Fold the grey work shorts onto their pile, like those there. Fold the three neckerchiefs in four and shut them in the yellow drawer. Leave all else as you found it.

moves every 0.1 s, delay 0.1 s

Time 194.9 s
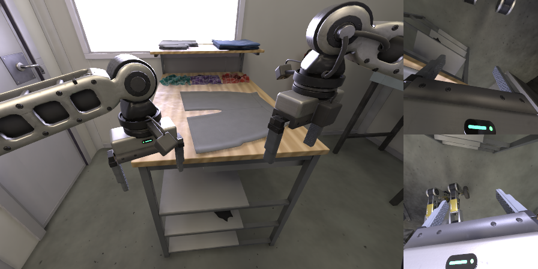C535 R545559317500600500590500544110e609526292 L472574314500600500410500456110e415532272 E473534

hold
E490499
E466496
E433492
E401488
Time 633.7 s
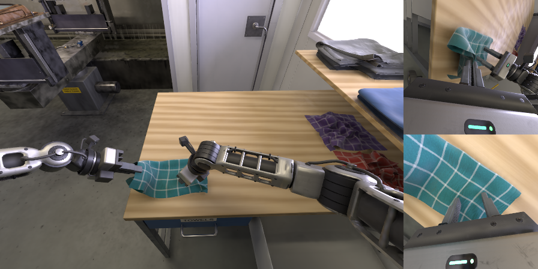C546 R484638330467590527563500578049e568578286 L450618324565571527574433502002e375541262 E500546

R515483494 L518489503499500514500e513480526
R519480491 L517492504499499513500e514492523
R522481489501499500500 L516495504500499513500
R523484488503498500500 L515497504500499512500
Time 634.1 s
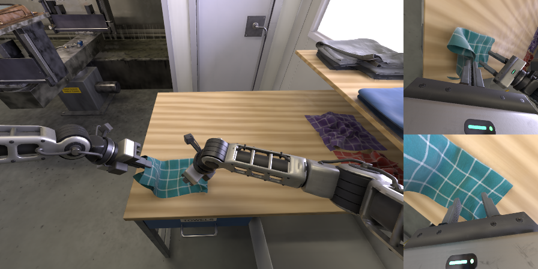C546 R490632327467590527563500578049e574576285 L458613325550583526586448501002e380533273 E500546

R524488488504498501500 L514498504500499510500
R525491486505498502500e531492487 L513500503500500510500
R526491485505497502500 L513500502500500510500
R528492484506497501500 L513500502500500510500
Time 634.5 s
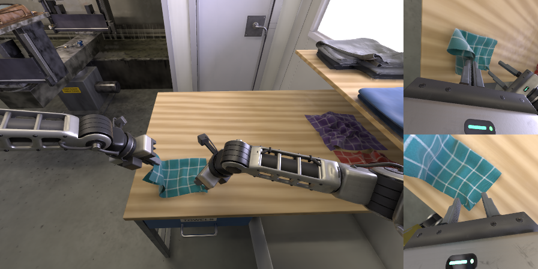C546 R500626322465588531561496579049e587574281 L464613327535590527593463502002e387531282 E500546

R528494484506498501500 L513500502500500510500
R527495484506498501500 L515501502500500510500
R526496485506497501500 L516503503500500511500
R526496485506497501500 L518505503499500511500
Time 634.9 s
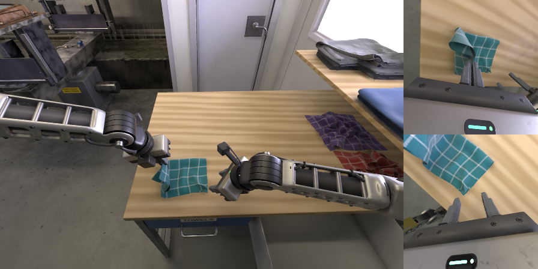C546 R513623314462584538557489581049e604569269 L471613328520594527598479502002e400530293 E500546

R527497484506498501500 L518508502499500512500
R527497484506498501500 L519510502500500512500e541500521
R527497484506498501500 L519511502500500512500
R527498485506498500500 L517510503500500512500
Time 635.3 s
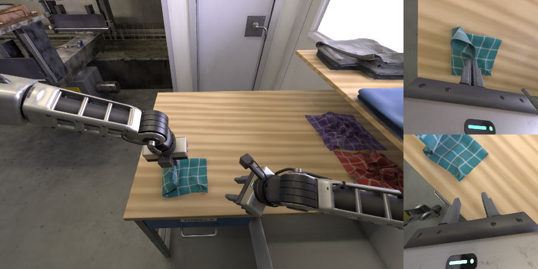C546 R523622308459580544555483582049e612565260 L478616328505596526600494502002e412530300 E500546

R527499485507498500500 L516511502499500511500
R527499486508496498500 L515511502499500510500
R528499486509495496500 L514510502500500509500
R529500487510495495500 L513511502500500508500
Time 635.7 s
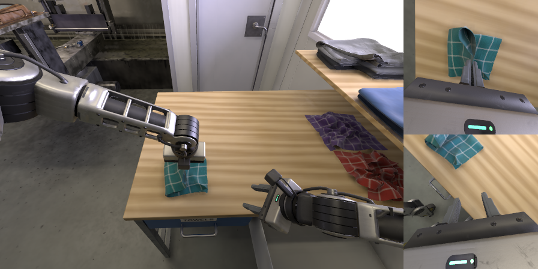C546 R535621302458576550551474582049e621556248 L485620329489596525599511502002e429533305 E500546

R528501487510496496500 L512512501500500508500
R526500489509496496500 L511511502500500508500
R522500490508497496500 L509510502500500507500
R517500493506497497500 L506508501500500505500
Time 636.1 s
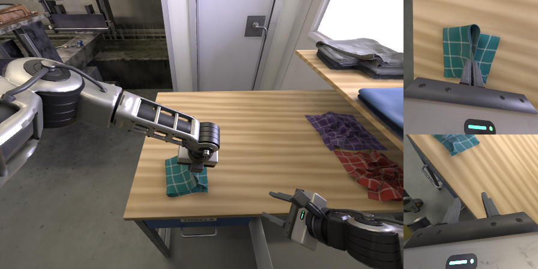C546 R546621296459571558544459580049e626546238 L490625330478594525597523502002e441537306 E500546

R511501495504498498500 L504506500500500503500
R506501498
hold
hold
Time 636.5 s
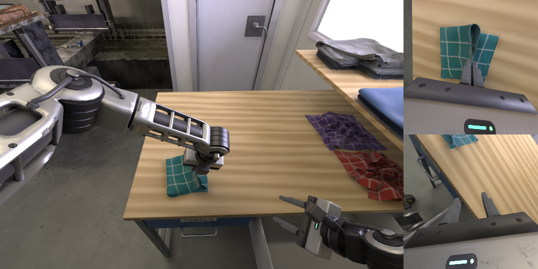C546 R552621293460568561540453579049e627542234 L492628330473593525596528502002e447539305 E500546

hold
hold
L502502500500500502500
L505505500500500504500
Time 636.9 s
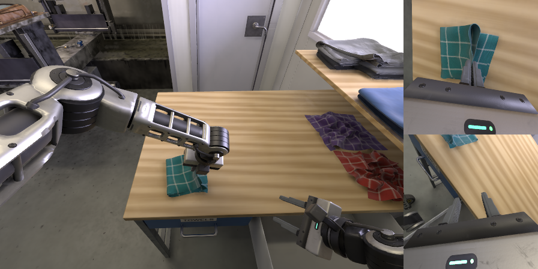C546 R552621294460568561540453579049e627542234 L492628330473593525596528502002e446539305 E500546

L507509500500500505500
L508512501500500507500
L509513502500500508500
L508513501500500508500
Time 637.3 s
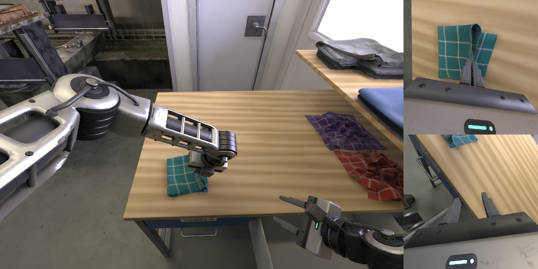C546 R552621294460568561540453579049e627542234 L495631331466591525594535502002e454543304 E500546

L506511501500500506500e517518492
L504508501500500504500e510516493
R500500500 L502505500
hold
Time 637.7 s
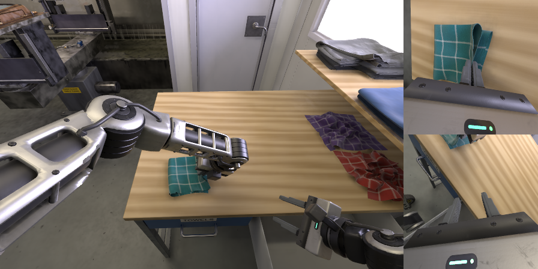C546 R552621294460568561540453579049e627542235 L498636331457587525590544502002e462551300 E500546

L500500500
hold
hold
L500500500500500501500
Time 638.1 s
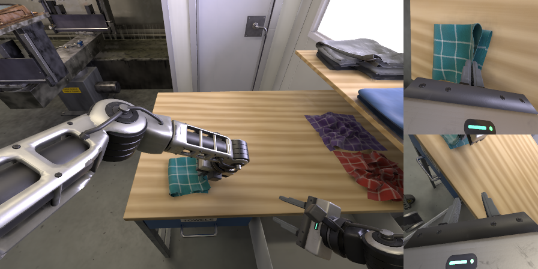C546 R552621294460568561540453579049e627542235 L498636331457587525590544502002e462551300 E500546

hold
hold
hold
L500500500500502500500
L501500499500505500500
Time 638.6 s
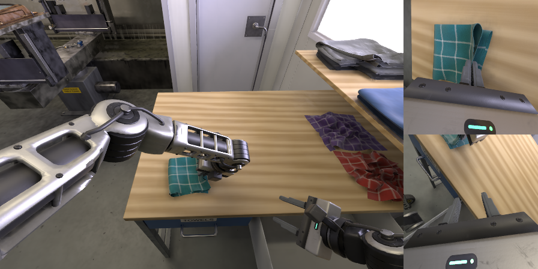C546 R552621294460568561540453579049e627542235 L498636331457587525590544502002e463551300 E500546

L501501499500506500500
L501501499500506500500e495503501
L500500499500505500500
L500500498500505500500e494503501
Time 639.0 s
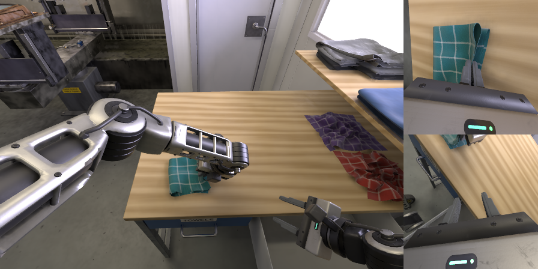C546 R552621294460568561540453579049e627542235 L498636331459587528590544495002e461551301 E500546

Le496503500
hold
hold
hold
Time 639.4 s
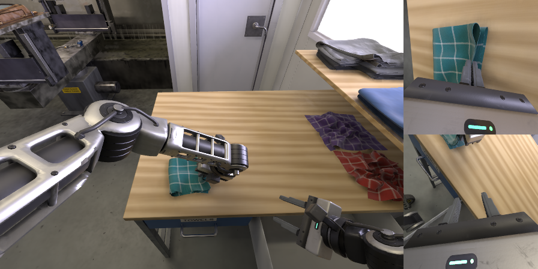C546 R552621294460568561540453579049e627542234 L498636330460587530589544491002e460552301 E500546

L501498501500500500520
L502497501
L502497500
hold
hold
